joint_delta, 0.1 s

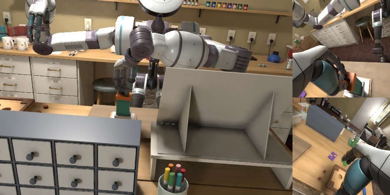R joints 31 77 56 123 89 -106 23, 478 -532 327, 0 0 -100, 100 0 0, 119, tips 21 -13 152, 30 130 154, 6 130 155. L joints 128 19 -81 89 126 -84 -68, 640 -128 160, 1 -2 -100, 76 65 -1, 13, tips 24 -41 153, 35 -77 155, 8 -73 153. Torso joints 280. Base. Camera 1611 -31 554, -92 0 -40, -3 100 8

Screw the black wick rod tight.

R500499501501500500501500 L509434487430529349291487t500477492i497515495m500506497 B500500500
